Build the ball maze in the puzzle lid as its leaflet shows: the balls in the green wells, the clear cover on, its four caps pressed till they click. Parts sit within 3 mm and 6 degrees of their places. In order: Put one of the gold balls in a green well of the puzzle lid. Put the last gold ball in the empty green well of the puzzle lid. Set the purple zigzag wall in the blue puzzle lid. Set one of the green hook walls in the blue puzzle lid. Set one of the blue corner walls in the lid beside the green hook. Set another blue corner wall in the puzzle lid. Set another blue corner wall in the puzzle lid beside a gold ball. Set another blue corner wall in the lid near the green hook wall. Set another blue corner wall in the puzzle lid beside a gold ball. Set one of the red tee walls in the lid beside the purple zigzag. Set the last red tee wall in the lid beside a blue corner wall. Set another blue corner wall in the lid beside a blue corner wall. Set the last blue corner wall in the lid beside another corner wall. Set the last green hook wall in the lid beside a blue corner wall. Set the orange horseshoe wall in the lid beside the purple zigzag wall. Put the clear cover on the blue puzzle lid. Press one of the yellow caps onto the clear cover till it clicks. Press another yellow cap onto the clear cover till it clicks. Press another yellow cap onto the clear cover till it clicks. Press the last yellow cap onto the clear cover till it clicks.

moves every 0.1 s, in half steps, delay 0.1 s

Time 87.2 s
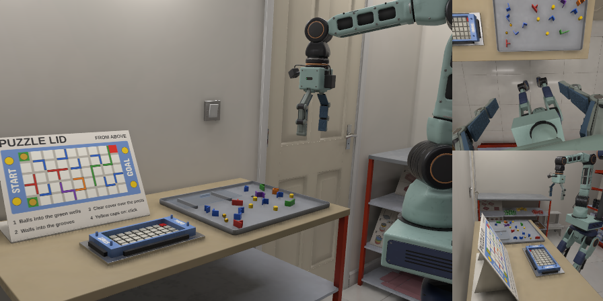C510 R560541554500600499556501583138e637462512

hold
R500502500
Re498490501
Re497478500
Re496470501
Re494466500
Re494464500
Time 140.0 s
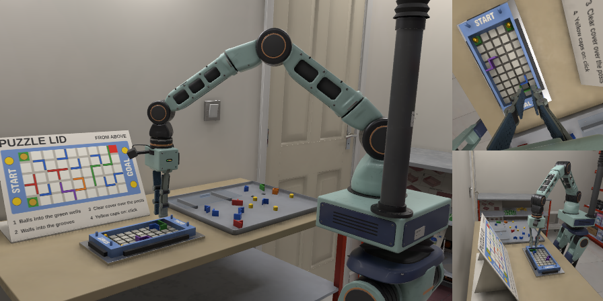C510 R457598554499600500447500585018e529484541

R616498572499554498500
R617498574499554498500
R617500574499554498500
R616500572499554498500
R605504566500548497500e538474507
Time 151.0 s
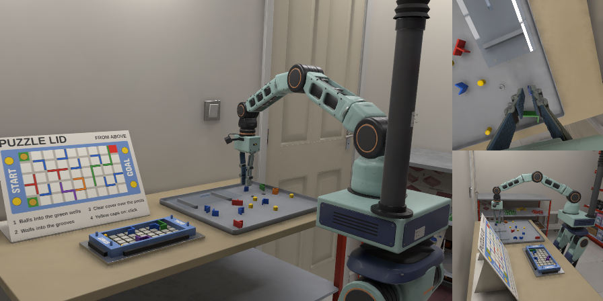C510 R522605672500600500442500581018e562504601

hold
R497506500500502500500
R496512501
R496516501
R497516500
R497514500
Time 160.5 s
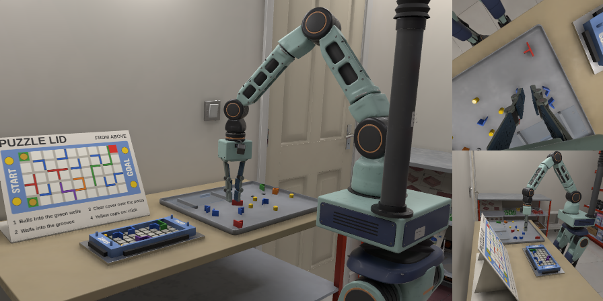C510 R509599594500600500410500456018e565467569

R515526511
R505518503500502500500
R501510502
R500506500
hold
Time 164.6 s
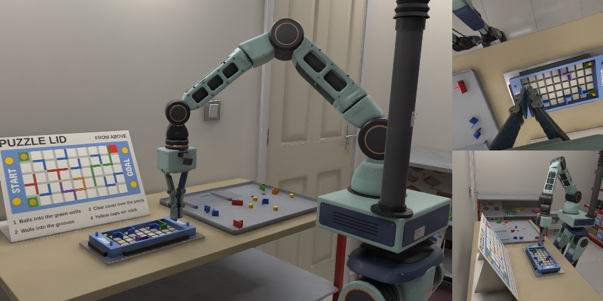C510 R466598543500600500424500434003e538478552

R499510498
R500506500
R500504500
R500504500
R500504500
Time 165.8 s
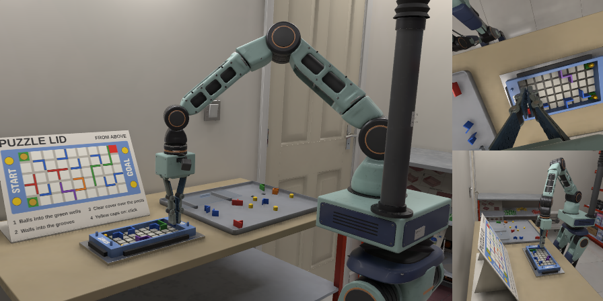C510 R465601543500600500425500434003e535480552

R500512500
R502510499
R500510500
R500512500
R500512500
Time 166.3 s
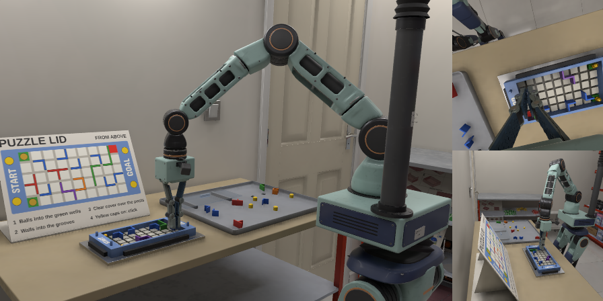C510 R465604543500600500425500434003e534482552

R500512500
R500510500
hold
hold
R500500500500500500510
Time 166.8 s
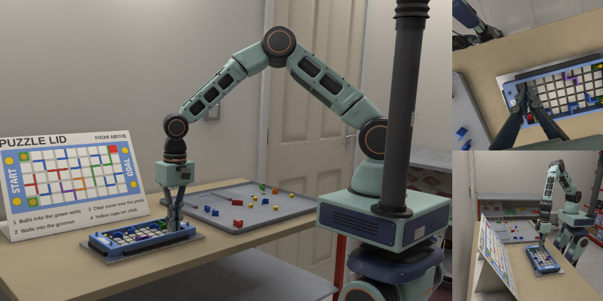C510 R465607543500600500425500434003e533483553

R500500500500500500505
hold
hold
hold
hold
R501480502
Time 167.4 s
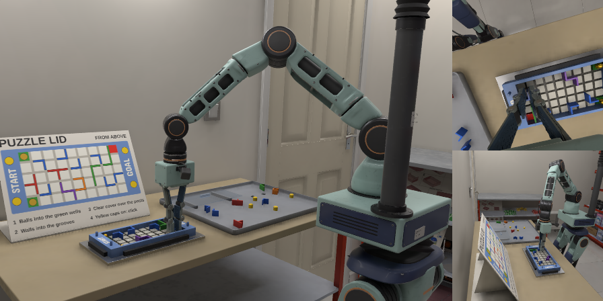C510 R465607543500600500425500434011e533483552

R506462508500502500507
R523456528500508500500
R543462550500516500500
R564474579500524500500
R577490595499530498500e553464523
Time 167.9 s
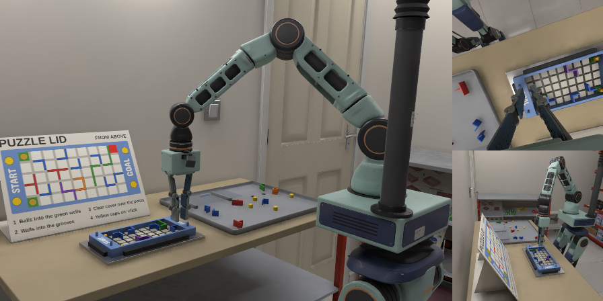C510 R470598549499600500421500439018e540476554

R584498602499534498500
R584500602500534500500
R586500605502534499500
R586500602500534497500
R585500604500534497500
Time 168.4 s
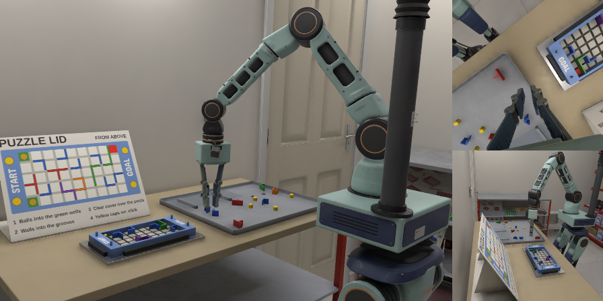C510 R492597576499600500406499466018e555468561

R586500602500534500500
R585500601500534500500
R584500602502532499500
R585500604500534497500
R582502601500532497500
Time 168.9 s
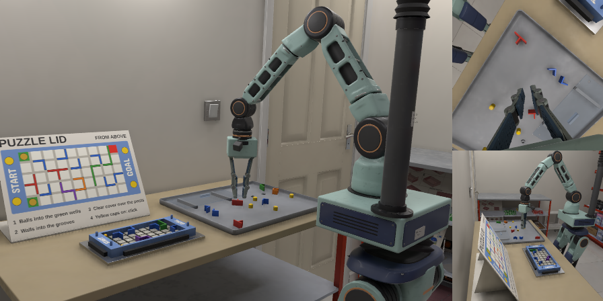C510 R515597604499600500400499497018e568466570

R576506590502530499500
R566512578500526500500
R546520555500516500500
R531528537502508499500e498516520
R514526517
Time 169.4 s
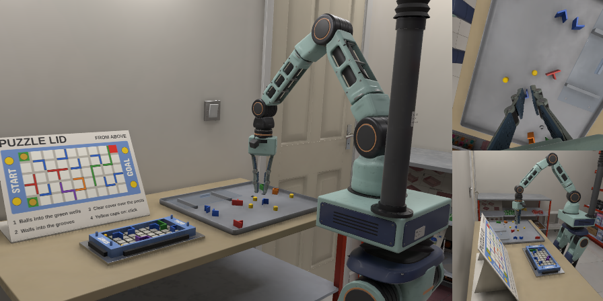C510 R534600626500600499402500522018e575469579

R502518506
R498510501
R500506500
hold
R500502500
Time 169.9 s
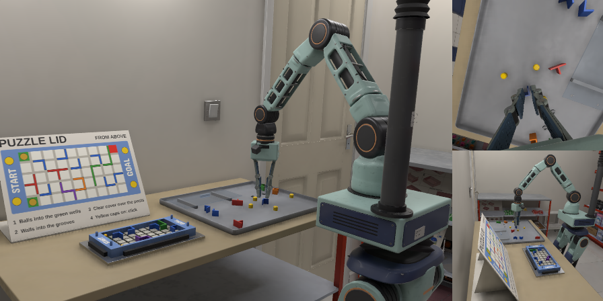C510 R535604629500600500403500523018e574472581

hold
hold
R499504498500502500500
R497510497
R499516498
R498516501
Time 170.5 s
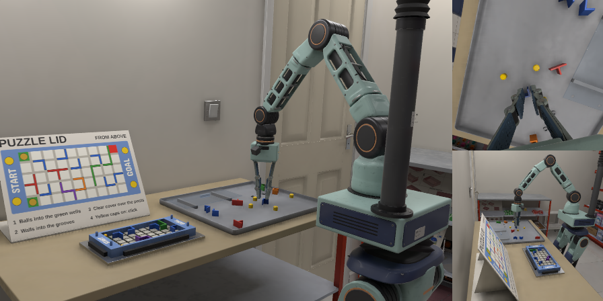C510 R535606628500600500403500524018e573472582

R498514501
R500510500
R502508499
hold
R500502500
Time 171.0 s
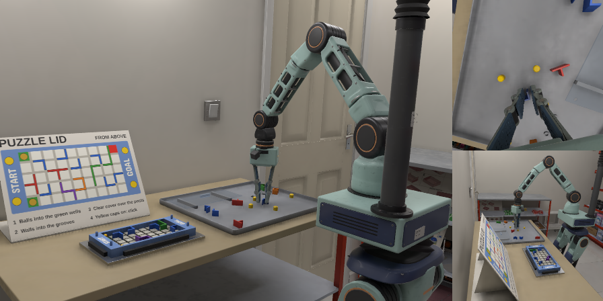C510 R535609628500600500403500524018e572474583

R498500501500500500482
hold
R500500500
hold
hold
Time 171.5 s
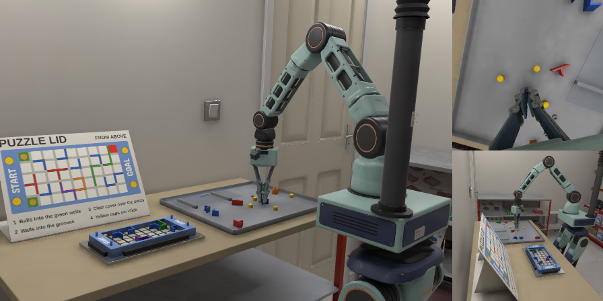C510 R535609628500600500403500524003e572474583

hold
hold
hold
R500480500
R497458497500502500500
R490444488500506500500
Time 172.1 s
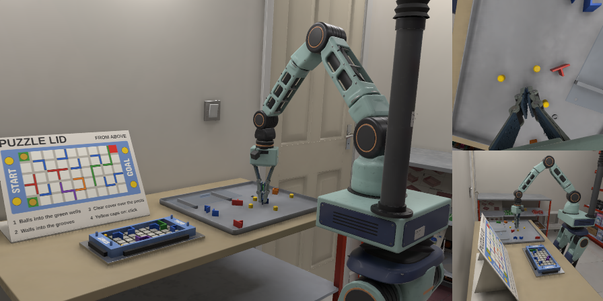C510 R535608628500600500403500524003e572473583

R477444475500514500500
R453456451500528500500
R435474429500540500500
R421488415500550500500
R414496408500556500500
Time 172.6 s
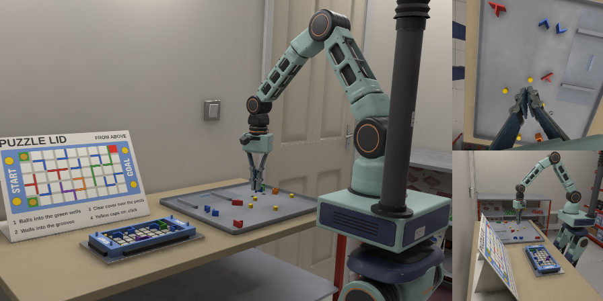C510 R526595618500600500410500543003e570466572

R412500405500558500500
R410500403498560501500
R412500405498560501500
R412500405500560503500
R410500406501558502500e445512441
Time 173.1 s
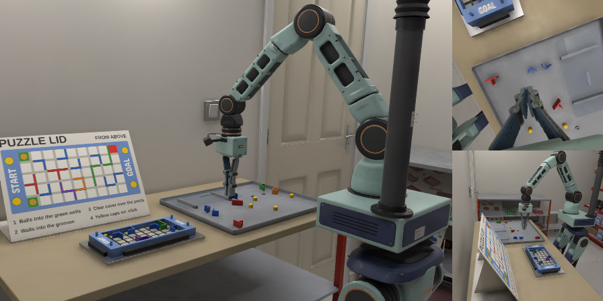C510 R502595592500600500445500584003e556466558

R412500405500558500500
R412500405498558501500
R412500405500560503500
R413500406501560502500
R412500405501558502500
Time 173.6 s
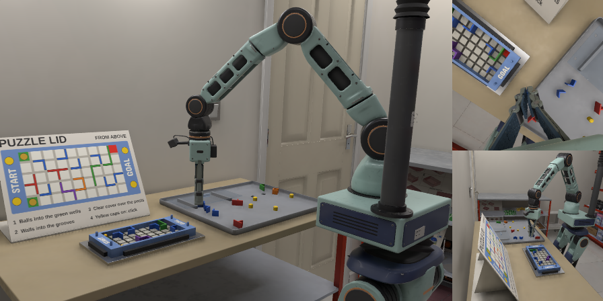C510 R478595566500600500498500600003e542471543

R412500405500558503500
R410500403500560503500
R410500403500560503500
R414502408500556503500
R423504418500550503500
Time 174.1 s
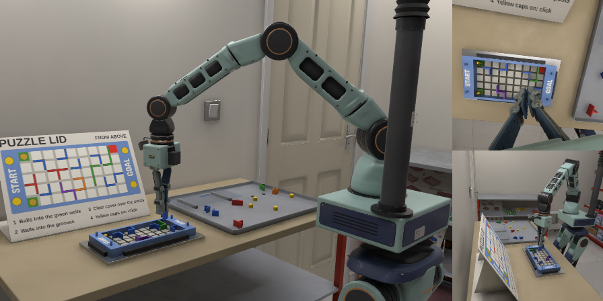C510 R454595540501600500551500586003e529482527

R436508431500540503500
R452512446500524503500
R468518465500512503500
R482518481
R492514494
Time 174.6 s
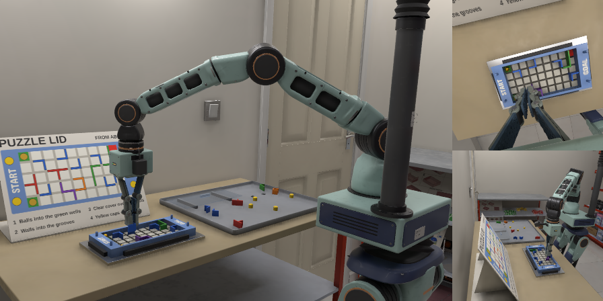C510 R438597523500600500575500566003e520496517

R497510497
R500506500
R498504501
R498504501500502500500
hold
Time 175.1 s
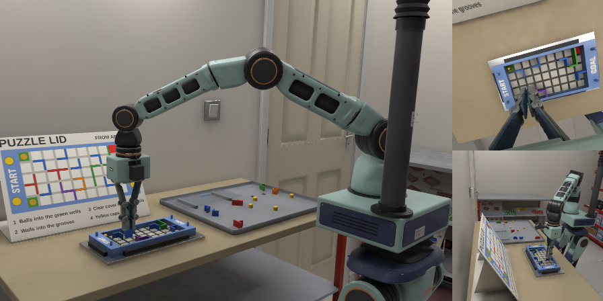C510 R437600522499600500575501566003e519498517

hold
hold
hold
R503504500
R504508499
R503510497
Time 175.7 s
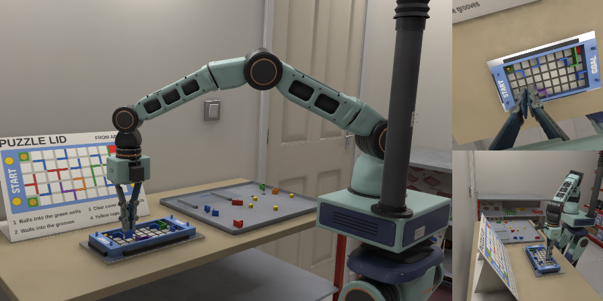C510 R438601522499600500576501565003e519498517

R502510499
R500512500
R500512500
R500510500
R500510500
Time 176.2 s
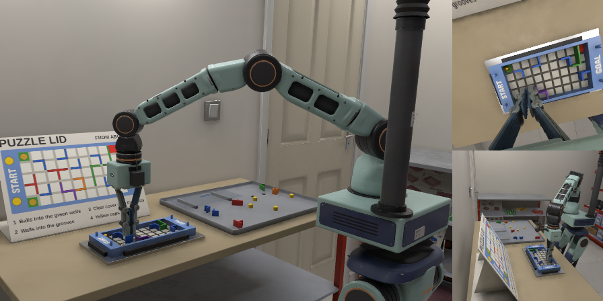C510 R438604522499600500576501565003e519499517

R500510500
R500510500
R500510500
R500510500
hold
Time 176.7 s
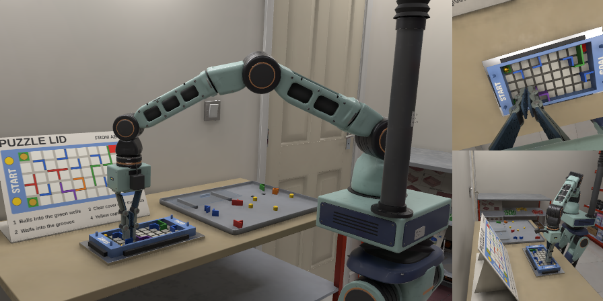C510 R438606522499600500576501565003e518500517

hold
hold
R500500500500498500510
R500500500500498500505
hold
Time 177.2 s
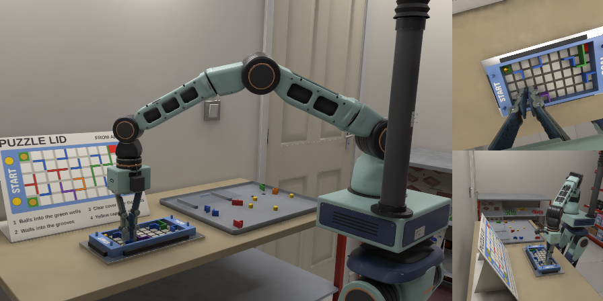C510 R438607522499600500575501566012e518501517

hold
hold
hold
R503480500
R508460506500502500507
R529452522
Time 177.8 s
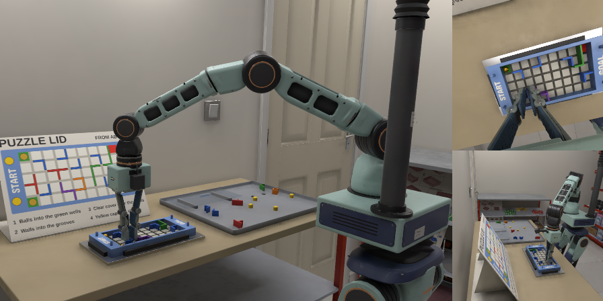C510 R438604522499600500575501566011e518500517

R559462542e538432507
R586476561499502498500
R603490573
R612498580500504497500
R614498579
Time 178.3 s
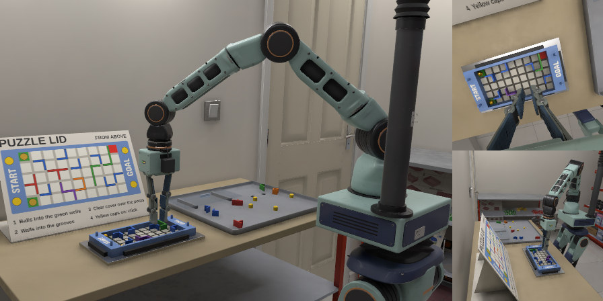C510 R458598536499600499576501565018e529482521

R610498575500502497500
R611500579500504497500
R611500579
R609502576500502497500
R601504570500502497500
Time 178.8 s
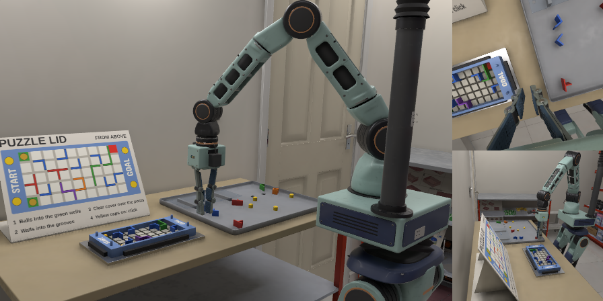C510 R488597557499600500578501562018e545467531

R587510560
R562520542502502499500
R542526528
R520524514
R507520505
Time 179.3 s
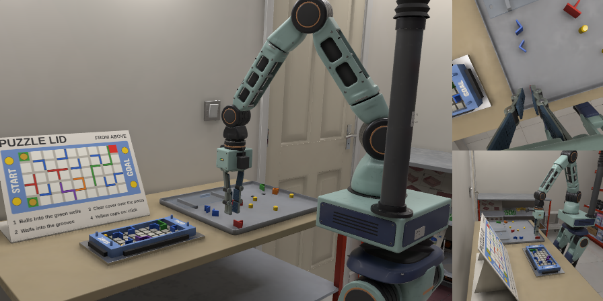C510 R507602570499600500579501561018e552463539

R503514500e486508496
R500508500
hold
hold
hold
R503506500
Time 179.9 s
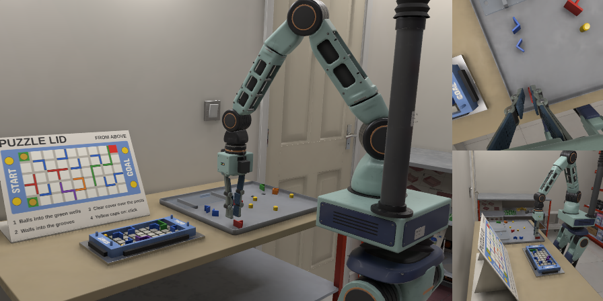C510 R507605570500600500579500561018e549464539

R504512499
R504516499499502498500
R503516500
R500514500
R502510499
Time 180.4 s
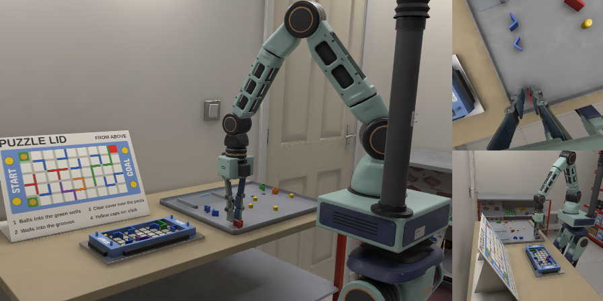C510 R508608570500600500580500560018e547466540

R500506500
R500504500
hold
hold
R500500500500500500482
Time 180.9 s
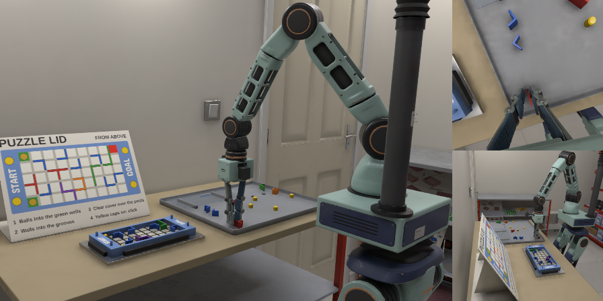C510 R508609570500600500580500560018e546467541

hold
hold
hold
hold
hold
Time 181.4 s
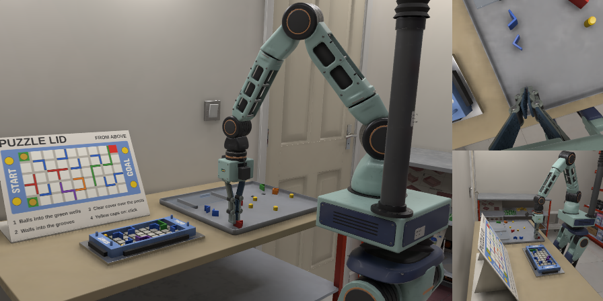C510 R508609570500600500580500560003e546467541

hold
hold
R500480500
R499458498500502500500
R485442492500512500500
R466442482500526500500
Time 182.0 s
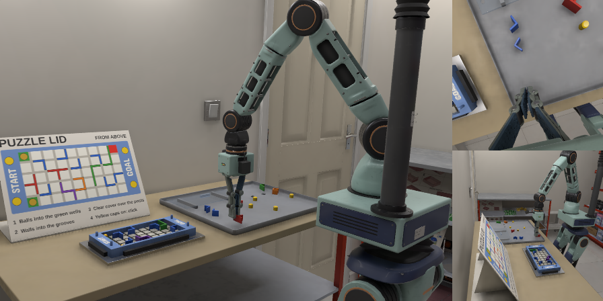C510 R507603570500600500581500559003e549464539

R438458466500544500500
R412476454500558500500
R393490444500568500500
R383498439501572502500
R379500434503576503500
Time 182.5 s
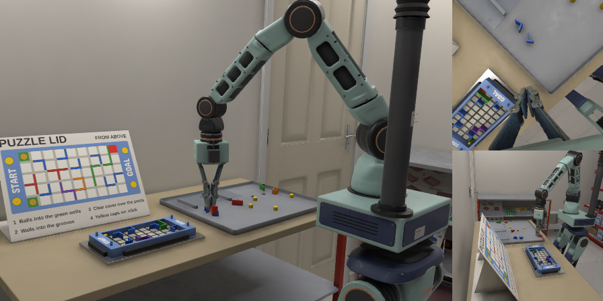C510 R486595558501600499599499513003e545466529

R383500436503574503500
R382500438500574503500
R386502439500572503500
R395504444501566504500
R411508450501558504500
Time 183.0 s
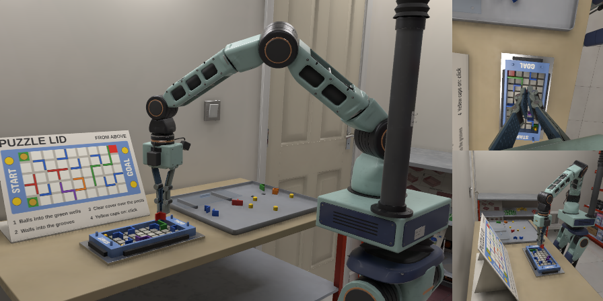C510 R454595541502600500585499447003e528484515

R433512465500542503500
R454518476498526504500
R473518489498512504500
R486516496500504503500
R497512500
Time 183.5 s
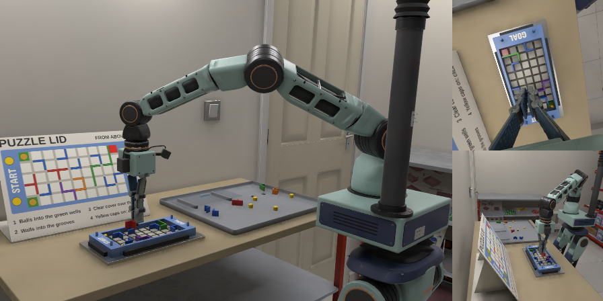C510 R440599534500600500567500426003e520498511

R500506500
R500504500
hold
hold
hold
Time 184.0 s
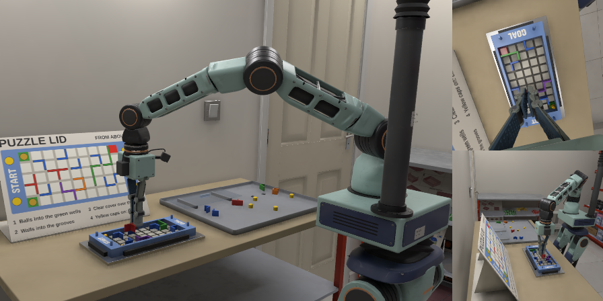C510 R440601534500600500567500425003e519499511

R500502500
R498506501500502500500
R498510501
R498510501
R500510500
R500510500
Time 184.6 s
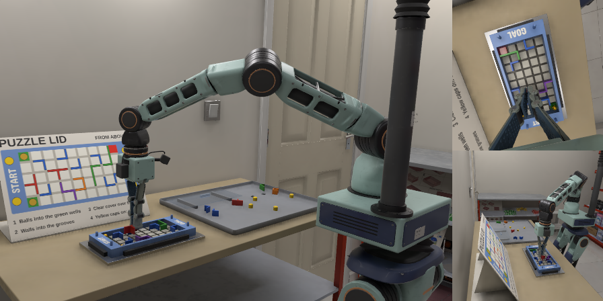C510 R440602534500600500566500425003e519500511

R501510502
R500510500
R502510499
R500510500
R500510500
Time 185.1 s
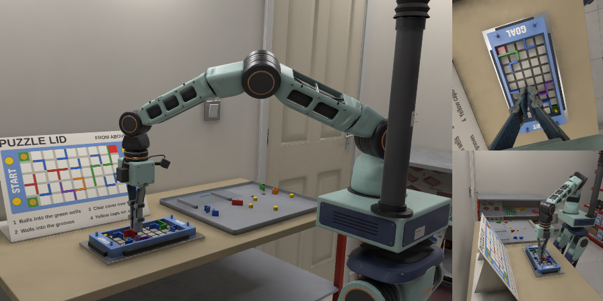C510 R440605534500600500566500425003e518501511

R500510500
R500510500
hold
R500502500
hold
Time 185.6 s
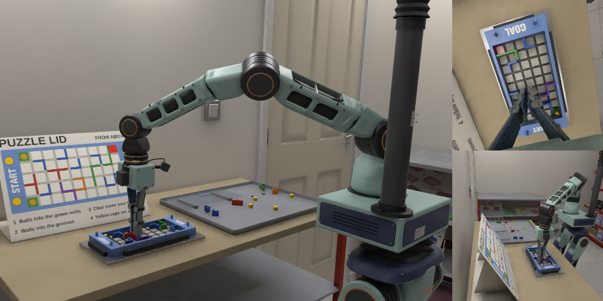C510 R440607534500600500566500425003e518503512

hold
R500502500500500500510
R500502500500500500505
hold
hold
hold
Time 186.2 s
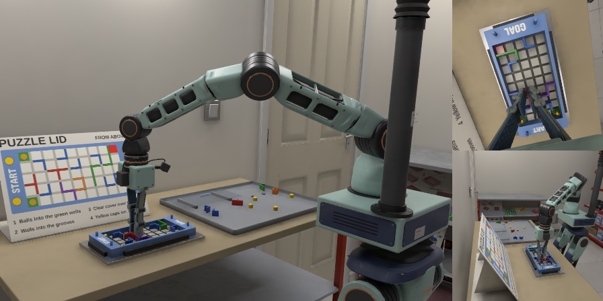C510 R440608534500600500566500425011e518503512

hold
R501478502
R506458508500502500507
R526452531500508500500e518464500
R548464557499514498500
R570476583500522500500
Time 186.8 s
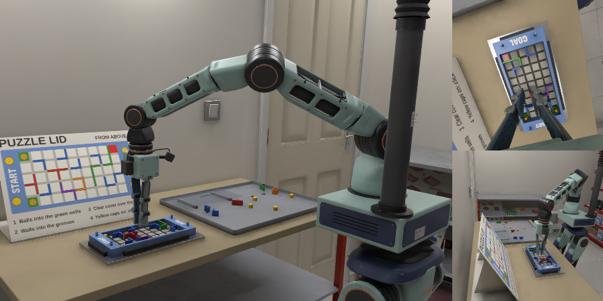C510 R444600538500600500563500422018e520498511

R585490601500528500500
R591498604499530498500
R590500607500530497500
R589500605502528499500
R592500606502530499500
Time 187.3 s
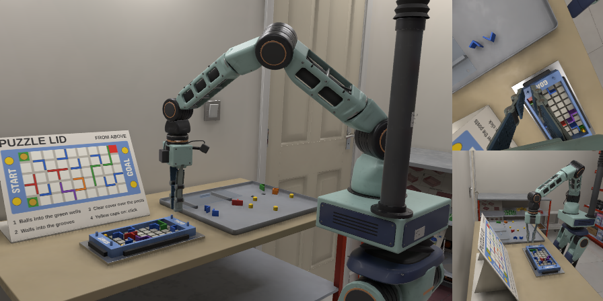C510 R467598565500600499541500409018e528484520

R591498604502530499500e512482539
R592500606502530499500e511488543
R589500603499530498500e510492549
R590500607499530498500
R588500604502530499500
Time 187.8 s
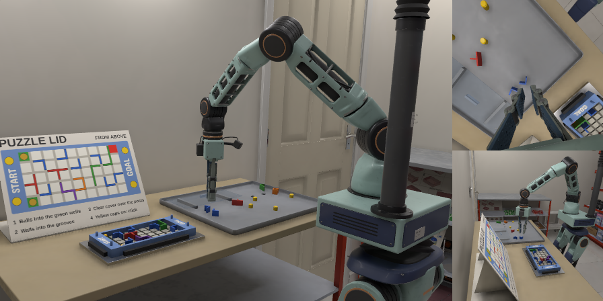C510 R491598594499600499513499401018e532479532

R589500603502530499500
R583502595502528499500
R574510584502524499500
R554518561502516499500
R535524541500508500500
